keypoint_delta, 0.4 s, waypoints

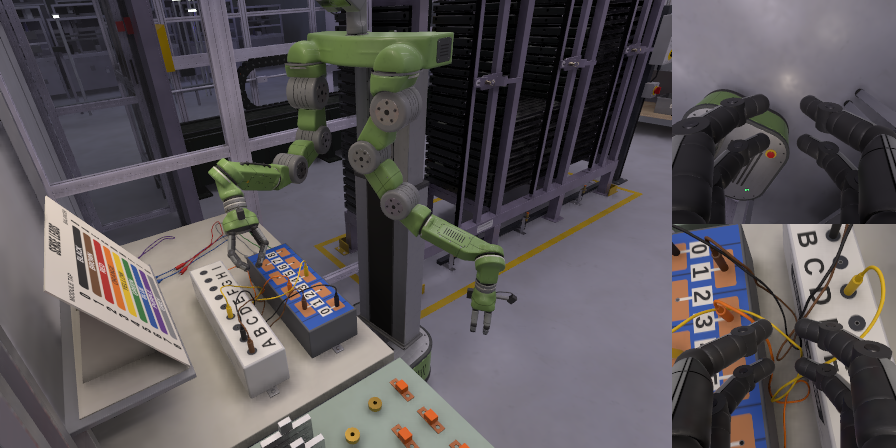R -257 592 866, 26 79 -56, -91 0 -42, 17, tips 18 -16 147, 18 17 147, -18 17 147, -18 -16 147. L 402 917 938, 1 100 0, -36 0 -93, 24, tips 18 20 146, 18 -20 147, -18 -20 147, -18 20 147. Base. Camera 1586, -3 49 87, 100 6 0

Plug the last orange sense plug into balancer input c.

R483524573442475443427475475t500501500i500500500m500500500r500500500 L500500500501500504498500496i500500500m500500500r500500500 B500500500
